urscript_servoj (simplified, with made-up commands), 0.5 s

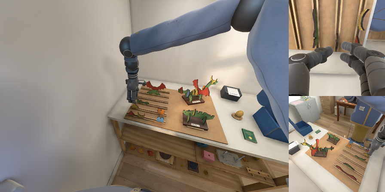R joints 117 -3 -107 100 -67 24 13, 615 246 115, -2 1 -100, -100 -1 2, 17, tips 0 -21 176, 15 19 178, -15 19 178. Torso joints 573. Base. Camera 138 24 579, 73 23 -64, 29 -96 0
servoj([2.0409, -0.0500, -1.8609, 1.7462, -1.1691, 0.4187, 0.2265])
rq_move(227)
set_thumb([0.000, -0.021, 0.176])
set_index([0.015, 0.019, 0.178])
set_middle([-0.015, 0.019, 0.178])
set_torso([0.573])
set_base([0.000, 0.000, 0.0000])

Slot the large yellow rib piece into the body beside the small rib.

servoj([1.9869, -0.0600, -1.8873, 1.7527, -1.1495, 0.3522, 0.2526])
rq_move(222)
set_thumb([0.000, -0.022, 0.176])
set_index([0.015, 0.021, 0.178])
set_middle([-0.015, 0.021, 0.178])
set_base([0.000, 0.000, -0.0005])
